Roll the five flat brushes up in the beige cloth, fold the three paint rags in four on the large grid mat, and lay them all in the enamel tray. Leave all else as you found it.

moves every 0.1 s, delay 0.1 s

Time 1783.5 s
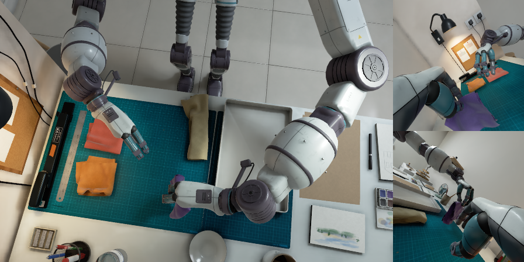C573 R451732308532586460553449433050t521523653i530593655m506593655e395736449 L484718268458591502591542496000t523451652i529430655m506431654e606676344

L515495507
L520494509500501502500
L519493509500502502500e517497508
L519495509500502502500
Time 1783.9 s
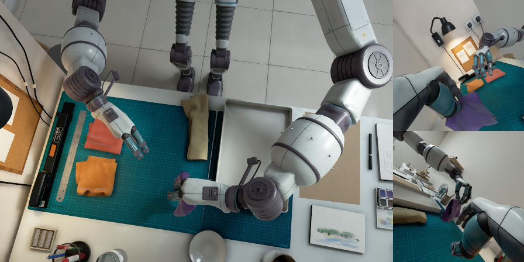C573 R451732308532586460553449433050t521523653i530593655m506593655e395736449 L488716270456590502590544495000t523451652i529430655m506431654e610676347

L518494509500502502500
L518496510501502502500
L518494509501502502500
L520497508501502502500
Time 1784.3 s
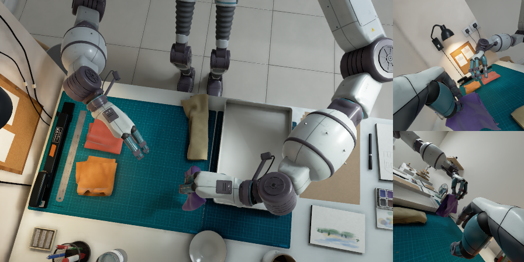C573 R451732308532586460553449433050t521523653i530593655m506593655e395735449 L496714274454589503588546493000t523451652i529430655m506431654e617676351

L520499508
L521502508500501502500e516499511
L521501508500501502500
L521502508501501502500
